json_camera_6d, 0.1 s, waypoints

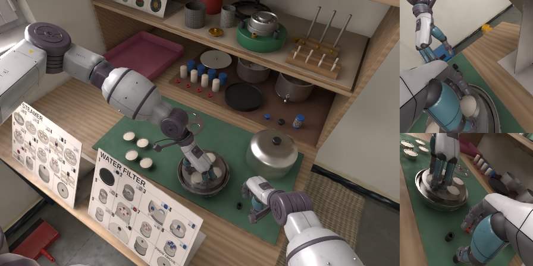R 185 249 864, -5 63 78, -20 -77 61, 38, tips 21 29 153, 34 87 154, 9 87 154. L -9 171 940, -3 63 78, -82 -45 34, 47, tips 21 -22 154, 34 -90 155, 9 -90 155. Base. Camera 926, 3 -63 -77
{"right": {"position": [0.185, 0.249, 0.864], "rotation": [-0.979, 0.123, -0.161, -0.197, -0.767, 0.611], "gripper": 0.038, "thumb": [0.021, 0.029, 0.153], "index": [0.034, 0.087, 0.154], "middle": [0.009, 0.087, 0.154]}, "left": {"position": [-0.009, 0.171, 0.940], "rotation": [-0.567, 0.630, -0.531, -0.823, -0.454, 0.340], "gripper": 0.047, "thumb": [0.021, -0.022, 0.154], "index": [0.034, -0.090, 0.155], "middle": [0.009, -0.090, 0.155]}, "base": [0.000, 0.000, 0.000]}

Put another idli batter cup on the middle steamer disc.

{"right": {"position": [0.163, 0.254, 0.892], "rotation": [-0.979, 0.125, -0.160, -0.198, -0.767, 0.611], "gripper": 0.038, "thumb": [0.022, 0.028, 0.153], "index": [0.034, 0.087, 0.155], "middle": [0.009, 0.087, 0.154]}, "left": {"position": [-0.009, 0.171, 0.940], "rotation": [-0.566, 0.632, -0.530, -0.824, -0.453, 0.341], "gripper": 0.049, "thumb": [0.022, -0.022, 0.153], "index": [0.034, -0.090, 0.155], "middle": [0.009, -0.091, 0.154]}, "base": [0.000, 0.000, 0.000]}
